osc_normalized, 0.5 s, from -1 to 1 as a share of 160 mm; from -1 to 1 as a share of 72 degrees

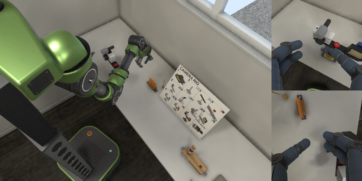R 610 -129 1061, -7 1 -100, -96 29 7, 24, tips 0 -21 145, 12 20 147, -12 20 147. L 419 174 1141, 76 10 -64, 14 -99 0, 53, tips 0 36 146, 12 -35 146, -12 -35 147. Base. Camera -109 -628 2124, 42 32 -85, 62 -79 0

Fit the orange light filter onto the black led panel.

[0.175, -0.330, -0.446, 0.000, -0.005, 0.016, 0.61, 0.000, 0.000, 0.000, 0.000, -0.003, -0.006, 0.000, 0.000, 0.000, 0.000, 0.000, 0.000, 0.000, 0.000, 0.000, 0.14, 0.000, 0.000, 0.000, 0.000, 0.000, 0.000, 0.000, 0.000, 0.000, 0.000, 0.000, 0.000]
